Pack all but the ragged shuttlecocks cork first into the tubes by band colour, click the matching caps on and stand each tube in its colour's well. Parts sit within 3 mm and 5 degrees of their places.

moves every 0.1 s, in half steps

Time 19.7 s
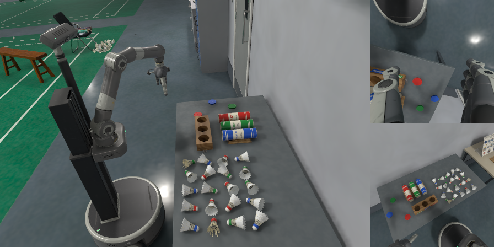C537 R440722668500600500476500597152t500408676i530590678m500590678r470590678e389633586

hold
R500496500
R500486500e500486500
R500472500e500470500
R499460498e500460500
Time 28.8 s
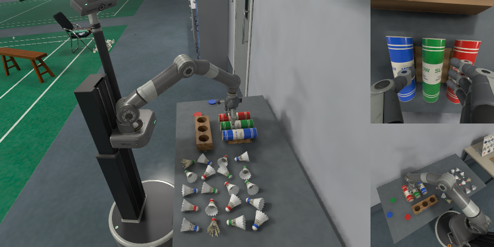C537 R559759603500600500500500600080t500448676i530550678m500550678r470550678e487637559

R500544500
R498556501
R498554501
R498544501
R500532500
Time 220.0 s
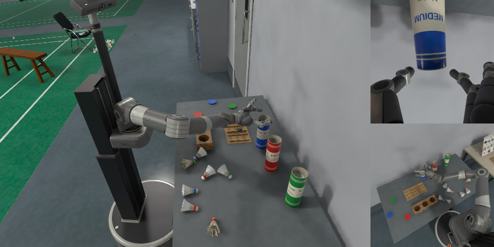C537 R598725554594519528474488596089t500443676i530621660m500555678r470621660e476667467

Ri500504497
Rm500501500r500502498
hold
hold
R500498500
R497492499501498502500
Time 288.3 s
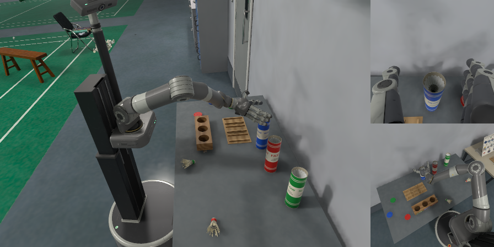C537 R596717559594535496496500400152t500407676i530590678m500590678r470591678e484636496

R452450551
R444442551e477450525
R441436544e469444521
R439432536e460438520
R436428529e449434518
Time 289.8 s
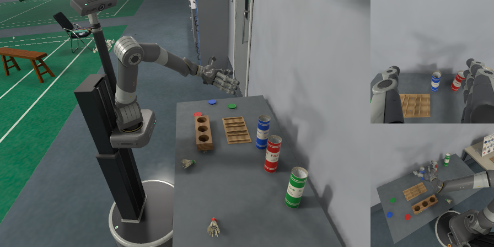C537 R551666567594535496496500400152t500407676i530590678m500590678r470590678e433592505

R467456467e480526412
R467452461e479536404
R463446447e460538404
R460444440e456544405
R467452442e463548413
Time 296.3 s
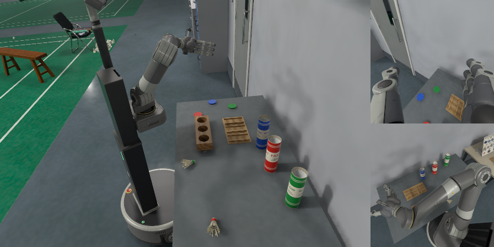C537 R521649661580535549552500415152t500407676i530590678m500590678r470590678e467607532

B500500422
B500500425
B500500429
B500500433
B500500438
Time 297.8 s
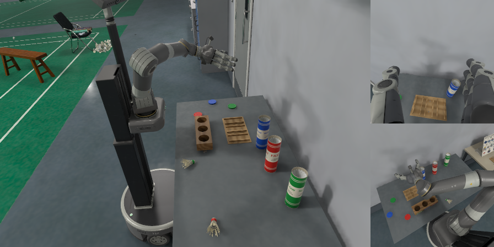C537 R551650602593535509510500400152t500407676i530590678m500590678r470590678e445606508

R498504501t500501500i500499500m500499500r500499500
R488528513494494506500t500510500i500491500m500491500r500491500
R476554528488486513500t500512500i500488500m500488500r500488500
R468572537485480518500t500511500i500489500m500489500r500489500
R463580540484480520500t500509499i500489499m500489499r500489499
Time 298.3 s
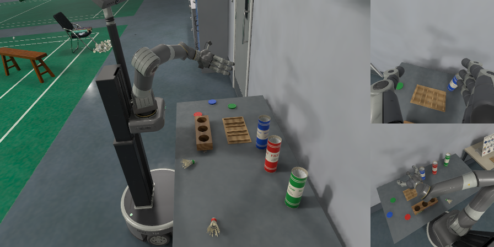C537 R546662608588545515521492403135t500419676i530577678m500577679r470577678e448606509

R460582544484480520500t500507500i500489500m500489500r500489500
R461582545484478520500t500507500i500489500m500489500r500489500e536502517
R462582543483478523500t500506500i500488500m500488500r500488500e541502520
R461584541483478523500t500507500i500488500m500489500r500488500e540498529
R460584544484478520500t500508500i500496500m500496500r500495500e542496534
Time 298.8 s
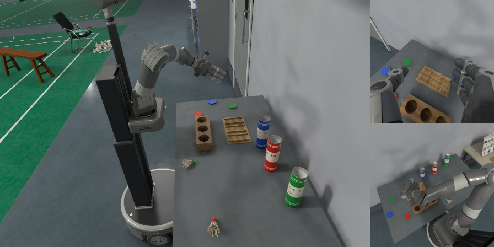C537 R534686620573564522542483411108t500429676i530560678m500560678r470559678e457605516

R461582545484478520500t500509500i500495500m500495500r500495500e546498541
R463582545482478521500t500510500e550500546
R462582543483478523500t500500499i500499500m500499500r500499500e555506549
R463582545483478523500t500508500i500494500m500494500r500494500e562512550
R462582543484480520500t500504500i500499500m500499500r500499500e567520553
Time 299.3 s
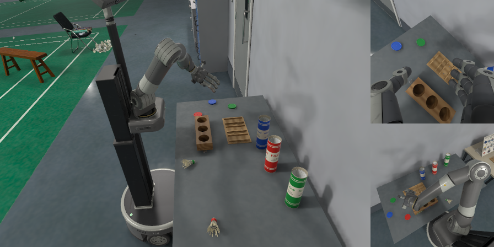C537 R523710633554581523563479425094t500438676i530555678m500555678r470555678e471605530

R462584543484480520500t500504500i500499500m500499500r500499500e572528555
R463584545482478521500t500511500i500496500m500496500r500496500e575536556
R463584545483478523500t500502500i500501500m500501500r500502500e575546558
R463584545485478522500r500502500e574554559
R464584542484478520500i500503500e572562562
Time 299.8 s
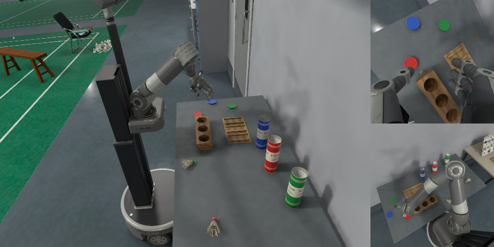C537 R513734645533593518581482444089t500443676i530555678m500555678r470555678e492616547

R464586542484480520500e570568567
R464586542484480520500e564572569
R466586542484478520500e556578569
R469588538484478520500e549584568
R473588533483480519500e542586566
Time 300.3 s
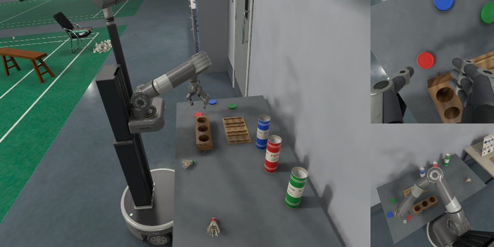C537 R503759656511599506593492464090t500442676i530556678m500556678r470556678e509637566

R483578523486484515500
R491562512489488512500
R497536503494492508500
R500514500
R500502500
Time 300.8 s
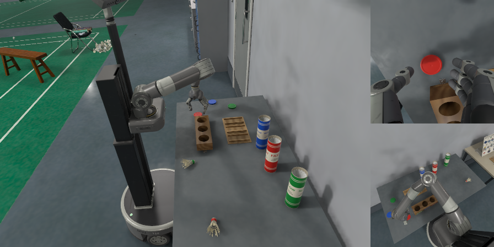C537 R501771658503600499596497472090t500442676i530556678m500556678r470556678e514651575

hold
R500500500
hold
R500504500
R500524500
R500544500
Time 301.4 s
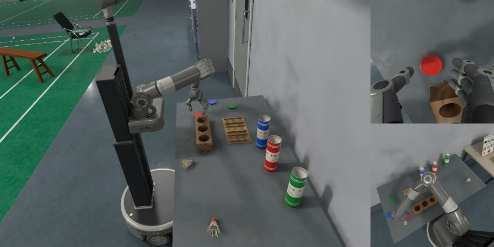C537 R501773658503600499596497472090t500442676i530556678m500556678r470556678e514652576

R500546500e510536505
R502534499
R501520497
R500510500
R498504501500498500500
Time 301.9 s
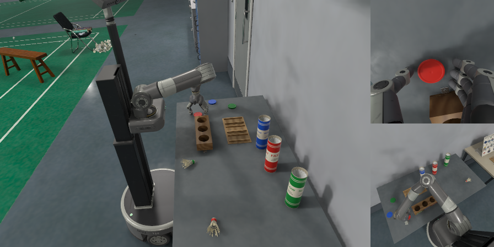C537 R501781658503600499596497472090t500442676i530556678m500556678r470556678e516658577

Rt500499500
hold
hold
Rt500508500i500492500m500492500r500492500
Rt500511500i500488500m500488500r500488500
Rt500511500i500488500m500488500r500488500
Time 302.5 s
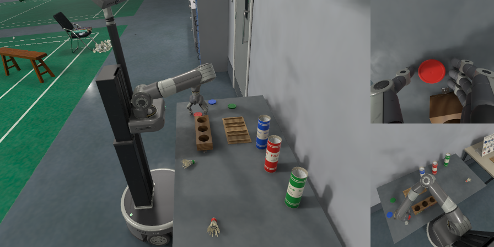C537 R501781658502600499596498472081t500446676i530550678m500550678r470550678e516659577

Rt500511500i500495500m500495500r500495500
Rt500505500i500495500m500495500r500495500
Rt500505500i500496500m500496500r500496500
Rt500505500
Rm500498500
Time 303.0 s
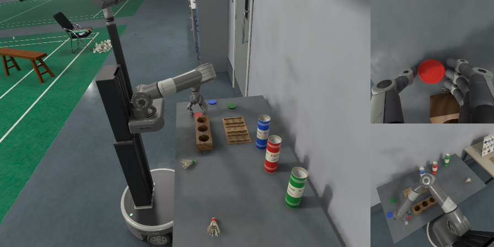C537 R501781658502600499596498473067t500453676i530541678m500543678r470541678e516659577

Rt500514498i500495499m500494499r500495499
Rt500521495i500491498m500489498r500491498
Rt500520496
Rt500515497i500493499m500486498r500493499
Rt500509499i500498500m500487499r500497500
Rt500506500i500501501m500488499r500499501
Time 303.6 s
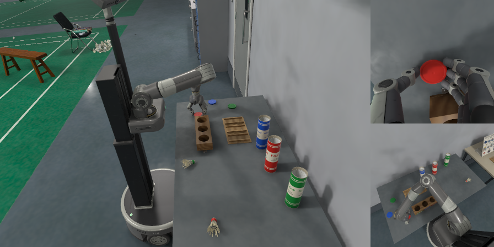C537 R501781658502600499596497473064t500459675i530533677m500546678r470535677e516659577

Rt500504500i500503501m500490499r500501501
R500482500t500502500i500504501m500491499r500502500
R499448498t500501500m500492499r500502500
R507418489500498500500t500501500e487446469
R519406470500496500500t500501500e485442446
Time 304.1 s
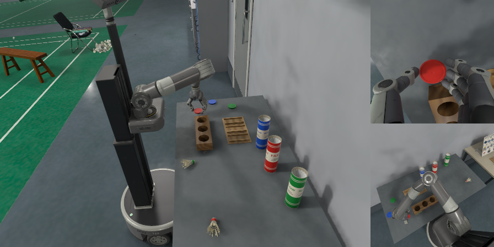C537 R502768656503600500596497474065t500456676i530537678m500544678r470537678e514651573

R530410453500496500500e482442430
R540420439t500503500e479448421
R544428432498496501500m500492499e477458415
R548436426499496503500t500505499i500499500
R553442420499496503500
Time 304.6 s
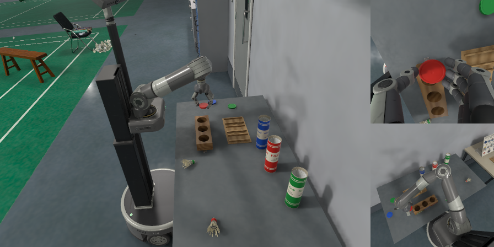C537 R514748638503600500597497477065t500455676i530537678m500543678r470537678e508638551

R553448416498496501500
R555452415498496501500m500493500e467484418
R555456415498496501500e468494420
R557458414498496501500
R555460415498496501500t500504500i500501500m500493499
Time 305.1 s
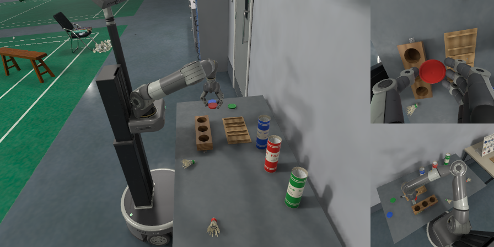C537 R529735615503600500598497481065t500456676i530537678m500544679r470537678e498634528

R557462414t500503500
R556466413498498501500e467504442
R558466412500496500500
R556468413500496500500t500504500
R556470413498496501500t500505499m500493499
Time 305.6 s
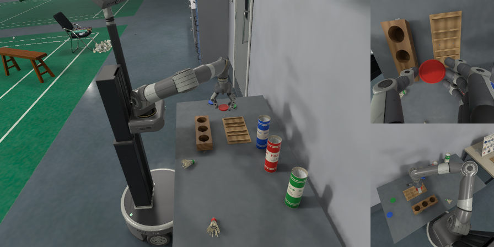C537 R545725591503600501599498484065t500455676i530537678m500543679r470537678e489635512

R558472412498496501500i500499500
R559474409497496499500m500492499r500499500e482516466
R558474410m500493499e485518469
R556476413500496500500
R558476412
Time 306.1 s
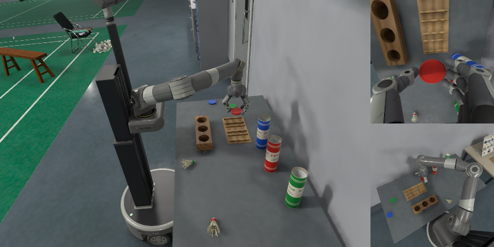C537 R561718566502600501599498488065t500455676i530537678m500543679r470537678e484639503

R559478409497496499500t500504500m500494499r500501500
R558480410497496499500i500501500
R558480410
R559482409499496498500e511526496
R560484411e517530500
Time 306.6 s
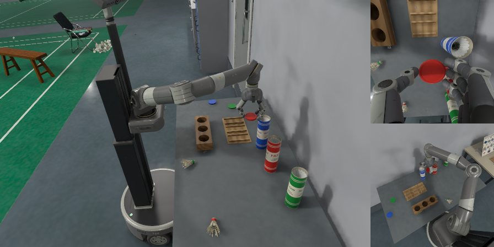C537 R578712541502600501600498492065t500455676i530537678m500543678r470537678e485644501

R560486411497496499500m500493499e522526507
R558488412497496499500e528526514
R559490409497496499500
R558494412i500499500
R555500420497498499500t500505499
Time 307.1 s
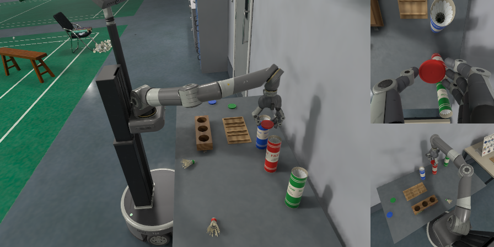C537 R594709516502600501600498495065t500455676i530537678m500543678r470537678e494652506

R547508428497496499500r500499500
R533526450
R522538471497498497500
R512528485
R506512494t500504500i500501500m500494499r500501500
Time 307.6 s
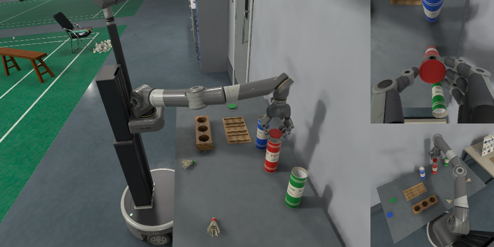C537 R601716505502600501600498498065t500455676i530537678m500543678r470537678e501660513

hold
Rt500503500
hold
Rt500504499m500493499
R501502502t500505499i500499500m500492499r500499500
R501516502t500506499
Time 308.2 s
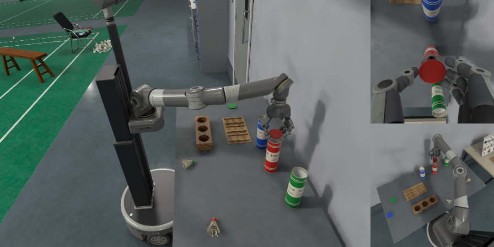C537 R601716506503600500600497498065t500455676i530537678m500543678r470537678e501660513

R501528502502500499500
R501530502m500493499
R498526501t500505500
R498518501t500504500
R500512500
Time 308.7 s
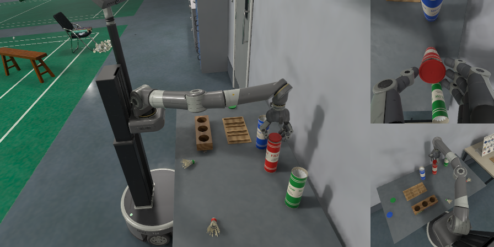C537 R601723506503600501600497498065t500455676i530537678m500543678r470537678e500663510

R500510500i500501500m500494499r500501500
R500510500
R500512500
R500514500
R500510500m500493499
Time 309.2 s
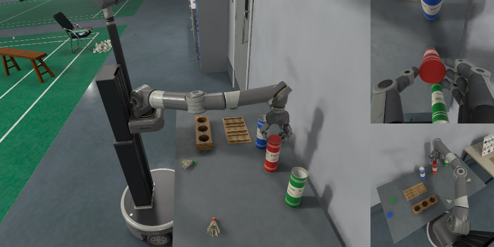C537 R601726506503600501600497498065t500455676i530537678m500543678r470537678e500664510

Rt500505499
Rr500499500
hold
Rt500507499i500498500m500491499r500498500
Rt500515497i500494499m500487498r500494499
Rt500524495i500490498m500482497r500490498
Rt500525494i500490498m500481497r500490498
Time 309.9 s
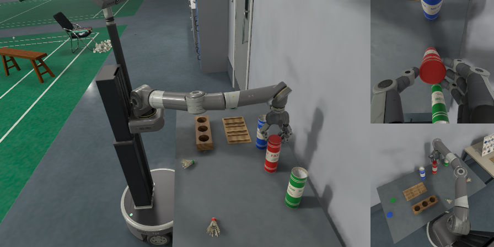C537 R601727506503600501600497498063t500457675i530532677m500544678r470534677e500664510

R500504500t500525494i500492498m500478496r500491498
R500510500i500494499m500477496
R500516500r500491498
R500520500
R502522499
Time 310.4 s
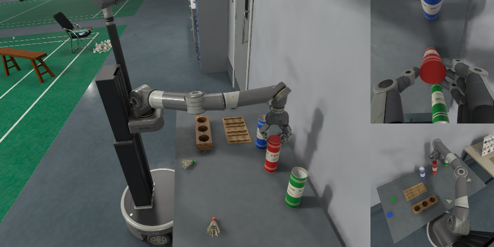C537 R600727506504600501600496498063t500458675i530530677m500544678r470533677e500665509

R502522499t500525493m500480497
R503520501
R502510499
R502500499
R502500499
R501500502
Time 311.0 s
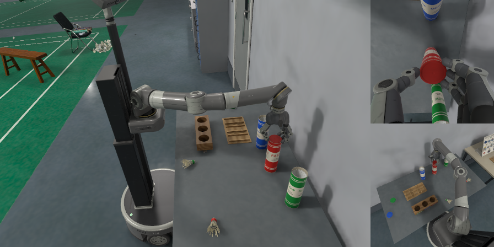C537 R601727506503600501600497498063t500459675i530531677m500544678r470534677e500664509

hold
R500500500
Rt500517497i500495499m500486499r500494499
Rt500505500i500499500m500496500r500498500
Rt500499500i500501500m500501500r500501500
Rt500498500i500502500m500502500r500502500
Rt500497500i500504500m500503500r500503500
Rt500496500i500506500m500504500r500505500
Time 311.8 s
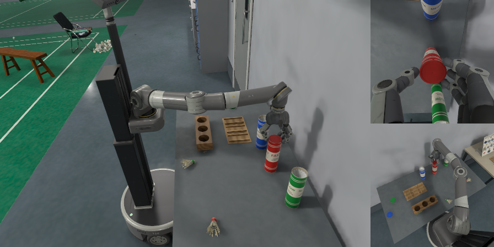C537 R601727506503600501600497498069t500455675i530534677m500547679r470536678e500664510

Rt500491500i500516500m500508499r500514500
Rm500505499r500512500
Rt500496500m500500499r500508500
Ri500504500m500496500
hold
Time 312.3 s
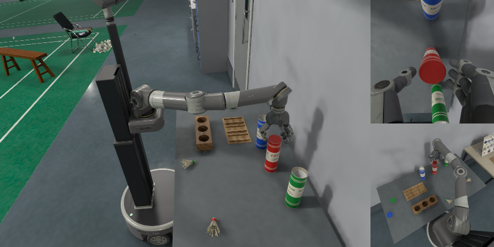C537 R601727506503600501600497498079t500449675i530548677m500550678r470548678e500664510

hold
R500504500
R501522497
R501534496
R501524497
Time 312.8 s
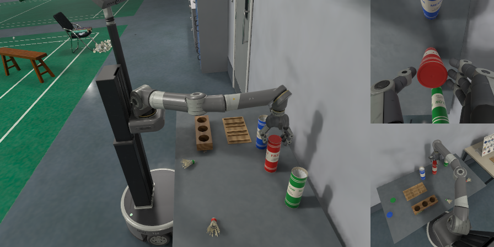C537 R601732505503600501600497498077t500449675i530549677m500549678r470548678e500666509

hold
hold
hold
Rt500501500i500499500m500499500r500499500
Rt500505500i500495500m500495500r500495500
hold
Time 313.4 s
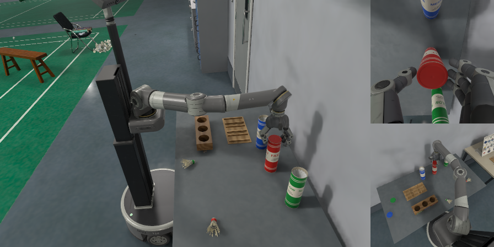C537 R601732505503600501600497498073t500451675i530546678m500547678r470546678e500667509

Rt500505500i500495500m500495500r500495500
Rt500505500i500495500m500495500r500495500
Rt500505500i500495500m500495500r500495500
Rt500500501m500501500r500495500
Rt500499500i500496500r500495500
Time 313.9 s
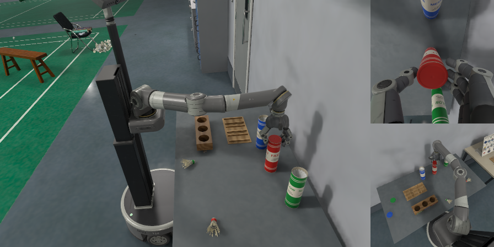C537 R601732505503600501600497498068t500454676i530540678m500544678r470539678e500667509

Ri500496500r500496500
Ri500496500r500495500
Ri500496500r500496500
Ri500496500r500496500
Ri500496500r500496500
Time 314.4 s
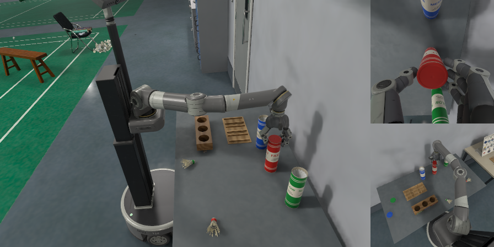C537 R601732505503600501600497498069t500453676i530534678m500545678r470533678e500667509

Ri500496500r500496500
Ri500496500r500496500
Ri500496500r500496500
Rt500501500i500501500m500499500r500501500
Rt500510499i500498499m500495499r500497499
Rt500518497i500494498m500491499r500494498
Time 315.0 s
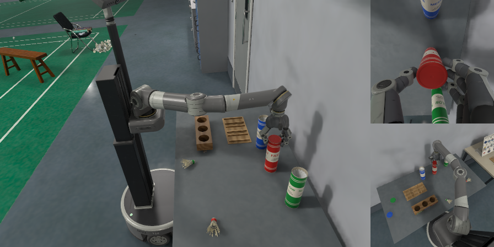C537 R601732505503600501600497498066t500454676i530532678m500543678r470530678e500667509

Rt500521496i500490498m500490499r500490498
hold
R498478501t500519497i500488498m500488499r500488498
R498446501t500519496r500489497
R482432510500504500500
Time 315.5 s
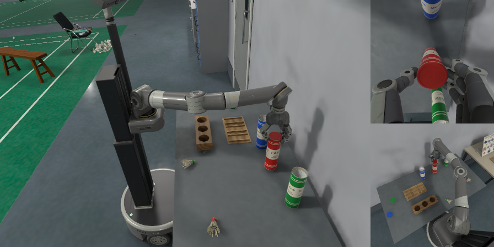C537 R601724506503600501600497497064t500456675i530531678m500543678r470529678e500664510

R457440530500508500500t500520496m500489498
R437452539501512502500e442456448
R423460546501512502500
R417468552503512501500
R413472554503512501500
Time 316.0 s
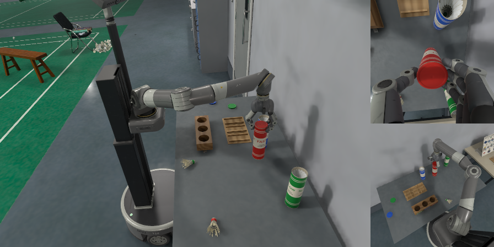C537 R581713518504600500599496486064t500455675i530531678m500542678r470529678e484650497

R413476554503512503500
R414478556503512503500
R414480556501512502500
R412482556501514502500e444456490
R412484556503514503500
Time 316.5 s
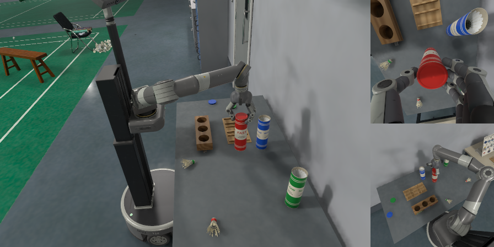C537 R557708533504600499597495474064t500455675i530531678m500542678r470529678e467636491

R414488556503512503500
R414488556501512504500
R412488556501512504500
R412492556503512501500
R412494556503512501500e449466505
